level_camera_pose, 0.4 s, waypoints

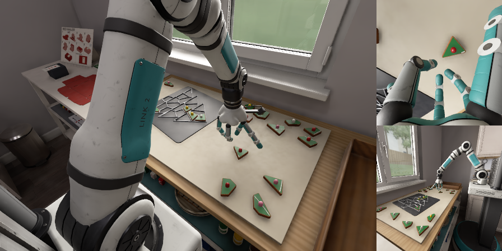R 138 533 575, 7 100 4, -89 8 -44, 25, tips 0 -21 147, 113 -37 129, 12 16 146, -12 17 147, -108 -35 133. Base. Camera 613, -5 63 77, 100 7 0
R534633394507600504411508456025t500500500i500500500m500500500r500500500l500500500 B500500500

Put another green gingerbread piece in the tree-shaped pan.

R541636384507600504412508453024i499500500r500499500l496499495
